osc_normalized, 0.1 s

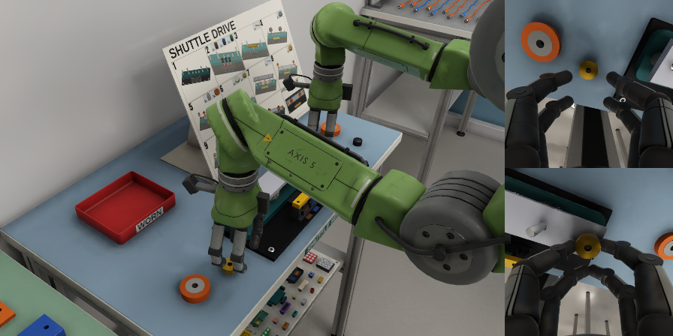R 455 -193 952, -1 0 -100, 37 -93 0, 24, tips 18 -20 146, 18 19 146, -18 5 145, -18 -6 145. L 412 174 933, 0 0 -100, 26 -97 0, 40, tips 18 28 147, 18 -28 146, -18 -28 146, -18 28 146. Base. Camera 75 637 1530, 45 -67 -59, -82 -57 2

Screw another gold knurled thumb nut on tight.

[0.000, 0.021, 0.002, -0.001, 0.002, -0.324, 0.86, 0.000, 0.000, 0.000, 0.000, 0.000, 0.000, 0.000, 0.000, 0.000, 0.000, 0.000, 0.000, 0.000, 0.000, 0.000, 0.000, 0.000, 0.000, 0.36, 0.000, 0.000, 0.000, 0.000, 0.000, 0.000, 0.000, 0.000, 0.000, 0.000, 0.000, 0.000, 0.000, 0.000, 0.000]
